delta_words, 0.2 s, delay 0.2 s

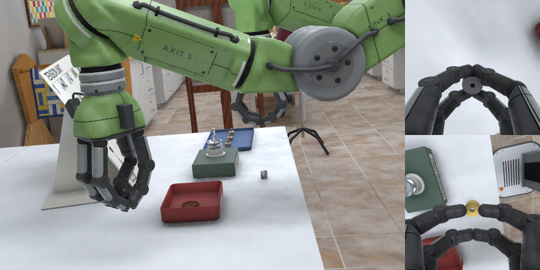R 98 242 1045, 0 100 0, 95 0 -30, 13, tips 19 -14 131, 18 15 130, -18 6 131, -18 -6 131. L -139 245 690, 0 100 0, 71 0 71, 0, tips 19 6 146, 18 -7 146, -18 -6 146, -18 6 146. Base. Camera 1262, -2 24 97, 99 10 0

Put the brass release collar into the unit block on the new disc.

R left 28 up 6 away 17 cw 17 close 13t500504498i500495497m500493497r500507497 L right 0 open 1t500492496i500512495m500512495r500488494 B500500500
